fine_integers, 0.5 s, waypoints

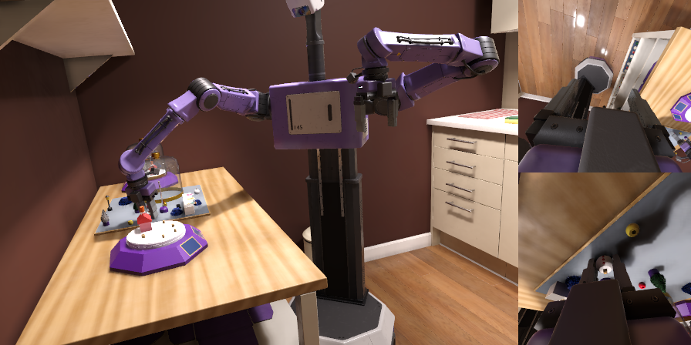R 470 -529 28, -22 -3 -97, 12 -99 0, 30. L 361 250 303, 0 0 -100, 71 -71 0, 94. Base. Camera 1424 390 459, -87 -42 -24, -41 91 -10
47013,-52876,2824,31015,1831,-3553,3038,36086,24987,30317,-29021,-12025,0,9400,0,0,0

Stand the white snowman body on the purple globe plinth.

47078,-52738,3747,31000,1966,-3553,2030,36086,24996,30315,-29022,-12025,-1,9400,2,0,-1
